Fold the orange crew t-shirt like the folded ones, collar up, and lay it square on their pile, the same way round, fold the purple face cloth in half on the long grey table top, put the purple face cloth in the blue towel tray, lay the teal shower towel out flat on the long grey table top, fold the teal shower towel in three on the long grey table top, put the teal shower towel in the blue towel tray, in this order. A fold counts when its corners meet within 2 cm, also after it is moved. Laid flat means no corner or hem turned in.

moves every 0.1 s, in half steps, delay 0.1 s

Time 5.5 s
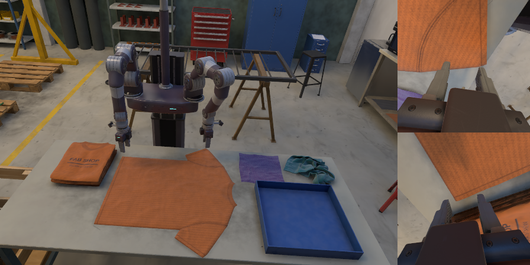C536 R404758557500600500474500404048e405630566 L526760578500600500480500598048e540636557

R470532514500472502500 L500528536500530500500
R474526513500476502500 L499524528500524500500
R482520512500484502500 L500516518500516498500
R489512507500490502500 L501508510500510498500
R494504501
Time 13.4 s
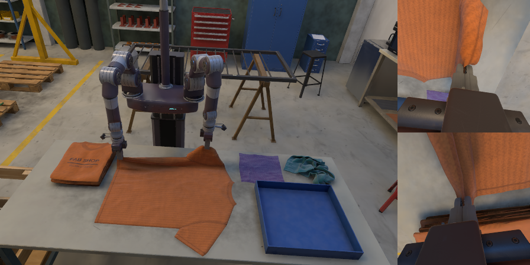C536 R399766545501600500496500400005e400639552 L526747552500600500504500600003e524620557

R499494476e504498497 L496492431
R499494476e506500499 L496496431
R501494476e502500498 L496496433
R501496476e500500496 L496496431
R499498476 L496498431
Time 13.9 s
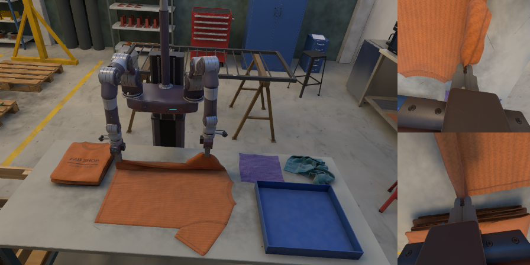C536 R399765538500600500496500400005e400638550 L526744533500600500504500600003e520620552

R497502475 L496506431
R499504476 L498514433
R499506478 L498520435
R499508478 L498526435
R498512480 L498530437
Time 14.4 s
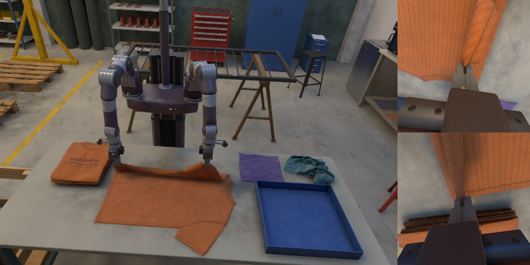C536 R398766531500600500496500400005e401641548 L525748512500600500504500600003e517631543

R498512480 L497534441
R498514480 L497540445
R500518482 L498544449
R500520486 L498550453
R499520488 L499554460
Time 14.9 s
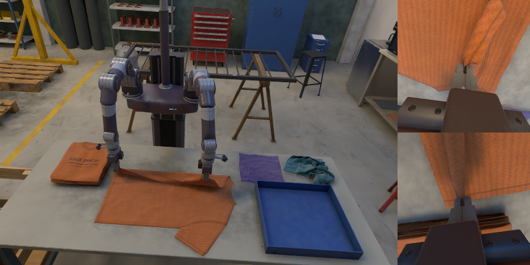C536 R398770525500600500496500400005e401645546 L524757497500600500504500600003e517643537

R499520490 L500552468
R499518492 L499546478
R499512496 L499534488
R498506500 L500522496
hold
